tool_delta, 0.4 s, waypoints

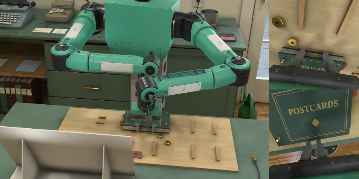R 72 874 1532, -3 100 6, -99 -3 10, 15. L 58 880 1387, 1 97 25, -99 -1 10, 50. Base. Camera 915, 1 45 89, 100 -2 0

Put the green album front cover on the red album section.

R483514467500501500499 L514506465499500489503 B500500500
